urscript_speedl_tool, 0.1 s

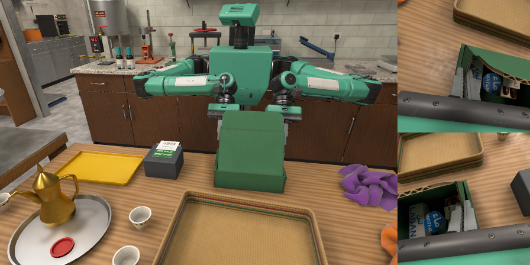R 73 387 689, -14 70 -70, -97 5 24, 3. L 272 388 657, -11 78 -62, -99 -5 11, 4. Base. Camera 529, -1 47 88, 100 2 0

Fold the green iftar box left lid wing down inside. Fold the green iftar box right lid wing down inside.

speedl(in_tool([-0.076, 0.007, 0.015, 0.06, 0.65, -0.05]), a=5) # right
rq_move(248) # right
speedl(in_tool([-0.074, -0.008, 0.023, -0.05, 0.68, 0.01]), a=5) # left
rq_move(247) # left
set_base([0.000, 0.000, 0.00])
